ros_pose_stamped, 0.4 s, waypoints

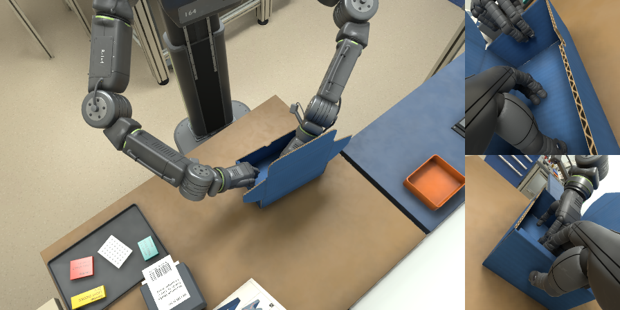R 529 -116 51, 1 23 -97, -1 97 23, 10, tips 13 31 103, 19 53 105, 6 54 105, -9 34 42, -18 35 43. L 530 23 14, 1 0 -100, -34 94 -1, 57, tips 12 -2 104, 19 -72 105, 5 -70 104, -8 -34 54, -18 -33 49. Base. Camera 892 -281 938, -45 17 -88, 45 89 -6
right_pose: {position: {x: 0.5293, y: -0.1156, z: 0.0511}, orientation: {x: -0.003, y: 0.993, z: 0.116, w: 0.007}}
right_gripper: {position: 0.0100}
right_thumb: {thumb_x: 0.0132, thumb_y: 0.0309, thumb_z: 0.1031}
right_index: {index_x: 0.0193, index_y: 0.0533, index_z: 0.1051}
right_middle: {middle_x: 0.0057, middle_y: 0.0538, middle_z: 0.1051}
right_ring: {ring_x: -0.0086, ring_y: 0.0343, ring_z: 0.0424}
right_little: {little_x: -0.0184, little_y: 0.0349, little_z: 0.0425}
left_pose: {position: {x: 0.5299, y: 0.0232, z: 0.0139}, orientation: {x: -0.173, y: 0.985, z: -0.003, w: 0.003}}
left_gripper: {position: 0.0568}
left_thumb: {thumb_x: 0.0118, thumb_y: -0.0015, thumb_z: 0.1040}
left_index: {index_x: 0.0189, index_y: -0.0718, index_z: 0.1047}
left_middle: {middle_x: 0.0052, middle_y: -0.0701, middle_z: 0.1043}
left_ring: {ring_x: -0.0081, ring_y: -0.0339, ring_z: 0.0542}
left_little: {little_x: -0.0175, little_y: -0.0329, little_z: 0.0487}
base: {forward: 0.0000, left: 0.0000, turn_left: 0.000}

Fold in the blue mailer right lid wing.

right_pose: {position: {x: 0.5316, y: -0.1111, z: 0.0861}, orientation: {x: -0.004, y: 0.993, z: 0.117, w: 0.000}}
right_gripper: {position: 0.0181}
right_thumb: {thumb_x: 0.0140, thumb_y: 0.0248, thumb_z: 0.1026}
right_index: {index_x: 0.0193, index_y: 0.0563, index_z: 0.1051}
right_middle: {middle_x: 0.0056, middle_y: 0.0551, middle_z: 0.1051}
right_ring: {ring_x: -0.0086, ring_y: 0.0343, ring_z: 0.0454}
right_little: {little_x: -0.0176, little_y: 0.0349, little_z: 0.0428}
left_pose: {position: {x: 0.5279, y: 0.0246, z: -0.0001}, orientation: {x: -0.170, y: 0.985, z: 0.001, w: -0.001}}
left_gripper: {position: 0.0531}
left_thumb: {thumb_x: 0.0128, thumb_y: -0.0067, thumb_z: 0.1043}
left_index: {index_x: 0.0198, index_y: -0.0712, index_z: 0.1052}
left_middle: {middle_x: 0.0052, middle_y: -0.0729, middle_z: 0.1053}
left_ring: {ring_x: -0.0081, ring_y: -0.0340, ring_z: 0.0538}
left_little: {little_x: -0.0181, little_y: -0.0328, little_z: 0.0478}
base: {forward: 0.0001, left: 0.0001, turn_left: 0.000}
